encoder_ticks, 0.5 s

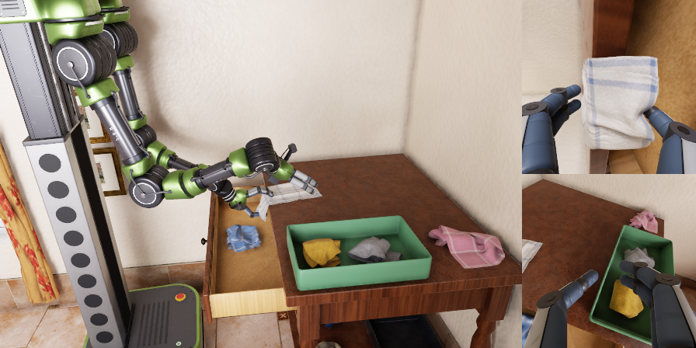R joints 18 12 102 50 -95 45, 651 -270 977, 76 9 -64, 29 -93 21, 30, tips 0 -24 146, 12 23 147, -12 23 147. L joints -27 -3 74 -20 -42 36, 568 61 737, 96 -4 -29, -29 1 -96, 79, tips 0 49 146, 12 -47 147, -12 -47 147. Torso joints 651. Base. Camera 372 -1309 1542, 12 89 -43, 99 -16 -5
2252,2179,3210,2616,963,2557,30,0,-24,146,12,23,147,-12,23,147,1738,2015,2892,1821,1565,2462,79,0,49,146,12,-47,147,-12,-47,147,651,0,0,2048

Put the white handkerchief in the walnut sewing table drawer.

2252,2179,3210,2616,964,2557,30,0,-24,146,12,23,147,-12,23,147,1727,1987,2931,1817,1552,2470,65,0,39,145,12,-39,147,-12,-40,147,651,0,0,2048
